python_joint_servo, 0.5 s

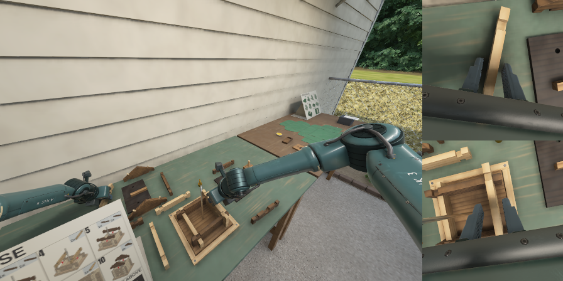R joints 96 30 -123 106 -125 42 66, 501 -71 109, 43 25 -86, 51 -86 0, 32. L joints 80 45 -121 56 -92 27 31, 626 442 22, 50 8 -86, 16 -99 -1, 32. Torso joints 496. Base. Head -7 30. Camera 119 -11 599, 86 -10 -50, -12 -99 0
right.servo_j([1.683, 0.524, -2.149, 1.855, -2.186, 0.735, 1.149])
right.gripper.move(0.032)
left.servo_j([1.398, 0.793, -2.115, 0.984, -1.606, 0.468, 0.547])
left.gripper.move(0.032)
torso.move(0.496)
base.move(0.000, 0.000, 0.000)
head.move(-0.119, 0.518)

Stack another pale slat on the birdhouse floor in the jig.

right.servo_j([1.683, 0.524, -2.149, 1.855, -2.187, 0.735, 1.150])
left.servo_j([1.398, 0.793, -2.114, 0.983, -1.605, 0.468, 0.545])
left.gripper.move(0.000)
